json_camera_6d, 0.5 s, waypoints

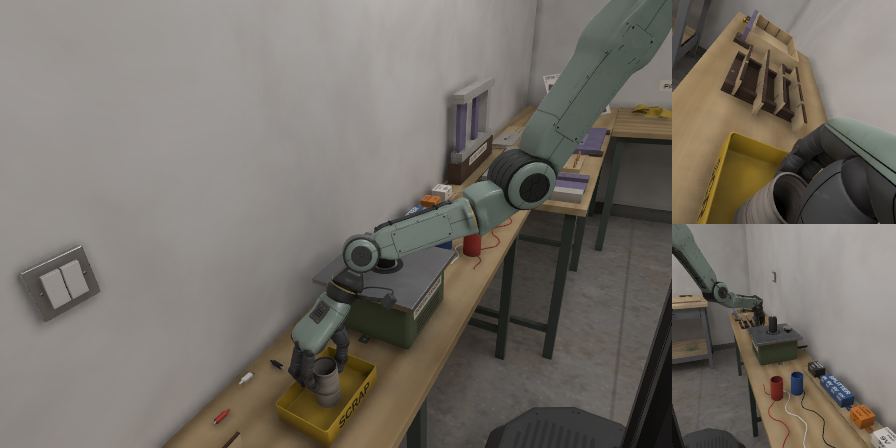R -22 308 866, 8 89 44, -82 31 -48, 45, tips 19 24 148, 30 88 150, 8 87 150, -13 52 68. Camera 1507, -9 -89 -44
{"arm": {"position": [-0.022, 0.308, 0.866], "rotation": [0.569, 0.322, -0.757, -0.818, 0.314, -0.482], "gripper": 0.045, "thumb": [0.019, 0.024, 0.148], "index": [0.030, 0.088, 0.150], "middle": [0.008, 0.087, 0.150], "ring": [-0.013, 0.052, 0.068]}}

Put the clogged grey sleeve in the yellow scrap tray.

{"arm": {"position": [-0.021, 0.309, 0.867], "rotation": [0.569, 0.322, -0.757, -0.818, 0.315, -0.481], "gripper": 0.047, "thumb": [0.020, 0.023, 0.148], "index": [0.031, 0.089, 0.150], "middle": [0.008, 0.088, 0.150], "ring": [-0.013, 0.052, 0.068]}}
